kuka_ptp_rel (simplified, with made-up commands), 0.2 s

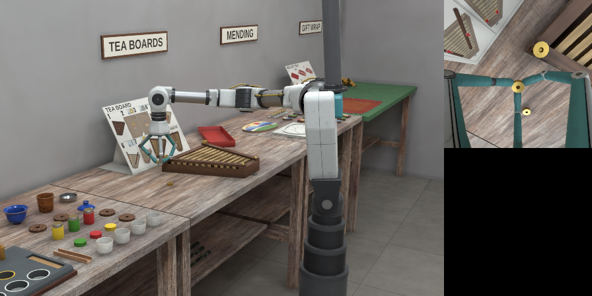R joints 81 41 -70 62 -105 94 23, 682 -296 34, 1 0 -100, -100 9 -1, 19, tips 0 -16 166, 14 8 166, -15 8 166. Torso joints 287. Base. Camera -27 1683 687, 21 -94 -26, -97 -22 1

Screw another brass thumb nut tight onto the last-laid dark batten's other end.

PTP_REL {A1 0.62, A2 3.39, A3 -0.34, A4 5.76, A5 1.61, A6 1.63, A7 -14.68}
GRIP(4.7)
SET_index({index_x -1.0, index_y -0.1, index_z -1.0})
SET_middle({middle_x 1.1, middle_y -0.9, middle_z -1.0})
